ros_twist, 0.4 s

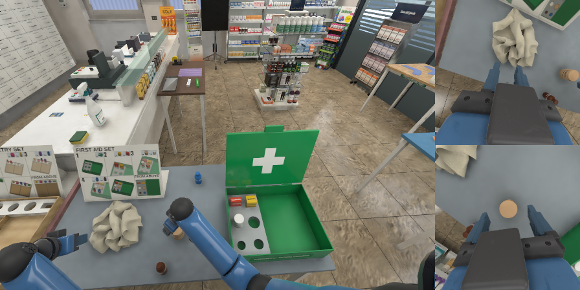R 440 146 906, 23 26 -94, 76 -65 0, 84. L 369 462 993, 49 9 -87, 17 -98 0, 34. Base. Camera 113 -6 1647, 73 -6 -68, -8 -100 0

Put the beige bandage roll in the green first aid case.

right_twist: {linear: {x: -0.001, y: 0.008, z: -0.052}, angular: {x: -0.01, y: 0.00, z: 0.00}}
right_gripper: {position: 0.084}
left_twist: {linear: {x: 0.000, y: 0.000, z: 0.000}, angular: {x: 0.00, y: 0.00, z: 0.00}}
left_gripper: {position: 0.034}
cmd_vel: {linear: {x: 0.000, y: 0.000}, angular: {z: 0.000}}
